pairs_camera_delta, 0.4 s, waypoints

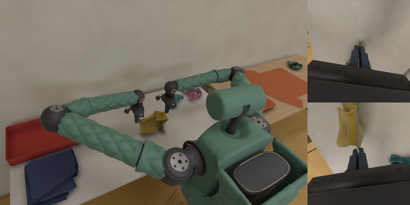R 95 61 1467, -9 76 64, -48 -60 64, 4. L -115 123 1366, -8 76 64, -48 -60 64, 4. Base. Camera 1990, 9 -76 -65

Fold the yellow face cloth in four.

R: position x=-28 y=+7 z=+64 rotation rx=+0.2 ry=+0.1 rz=+0.0 grip=+2 | L: position x=-30 y=+6 z=+64 rotation rx=+0.1 ry=-0.2 rz=+0.1 grip=-4 | base forward=+0 left=+0 turn_left=+0.0
